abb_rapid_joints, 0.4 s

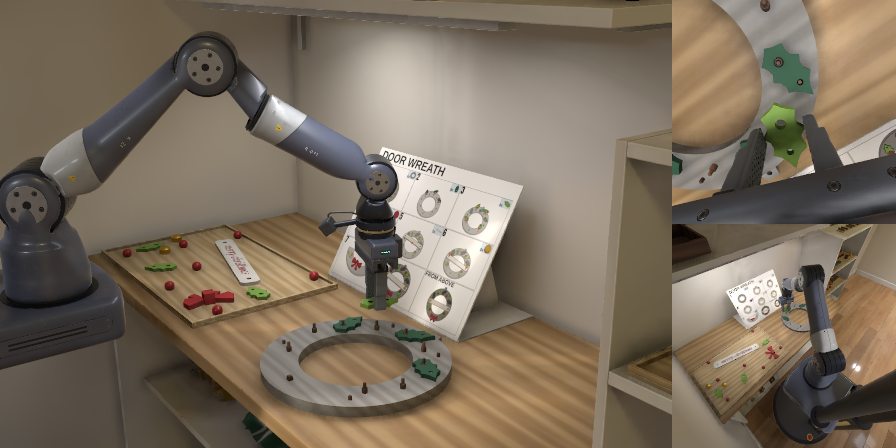R joints 29 60 62 0 59 -11, 558 -278 877, 0 0 -100, 31 95 0, 39. Torso joints 538. Base. Camera -245 -1414 1460, 51 80 -30, 84 -54 -3
MoveAbsJ [29.2,59.7,61.7,0.2,58.8,-11.1], vmax, fine, tool0;
g_MoveTo 39.0;
Set_torso [537.9];
Set_base [0.0,0.0,0.0];

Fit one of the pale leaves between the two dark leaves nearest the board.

MoveAbsJ [30.0,62.8,58.9,-0.2,58.4,-12.4], vmax, fine, tool0;
g_MoveTo 29.2;
Set_base [0.1,0.0,0.0];
